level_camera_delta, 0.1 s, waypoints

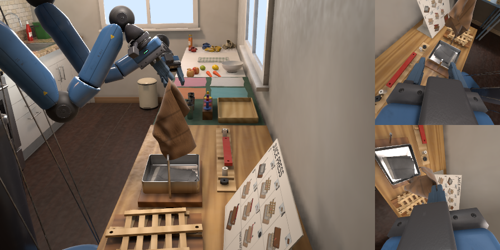R -65 278 1031, 59 81 -2, 81 -59 -2, 3. L -64 372 1300, 26 57 -78, -95 0 -31, 61. Base. Camera 709, -1 40 92, 100 3 0

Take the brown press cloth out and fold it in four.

R500501499500500501497 L500500500500500500500 B500500500
